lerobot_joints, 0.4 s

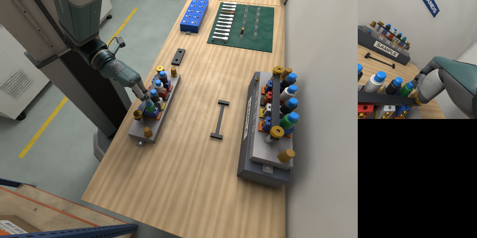R joints -2 88 134 -106 6, 384 29 120, 45 8 -89, 89 -5 45, 0, tips 21 44 80, 17 50 125, 6 44 75. Torso joints 884. Base. Camera 679 -115 524, -37 34 -86, 73 68 -5
{"j1.pos": -1.9, "j2.pos": 88.2, "j3.pos": 134.0, "j4.pos": -105.9, "j5.pos": 5.8, "grip.pos": 0, "thumb_x.pos": 21.3, "thumb_y.pos": 44.0, "thumb_z.pos": 80.2, "index_x.pos": 17.2, "index_y.pos": 49.7, "index_z.pos": 125.2, "middle_x.pos": 5.9, "middle_y.pos": 43.7, "middle_z.pos": 74.6, "t1.pos": 883.8, "forward.pos": 0.0, "left.pos": 0.0, "turn_left.pos": 0.0}

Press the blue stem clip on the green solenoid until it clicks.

{"j1.pos": -6.4, "j2.pos": 86.3, "j3.pos": 137.0, "j4.pos": -106.3, "j5.pos": 5.8, "grip.pos": 0, "thumb_x.pos": 21.3, "thumb_y.pos": 44.3, "thumb_z.pos": 80.9, "index_x.pos": 18.1, "index_y.pos": 41.4, "index_z.pos": 122.4, "middle_x.pos": 5.9, "middle_y.pos": 43.6, "middle_z.pos": 74.5, "t1.pos": 883.7, "forward.pos": -0.2, "left.pos": 0.0, "turn_left.pos": 0.0}
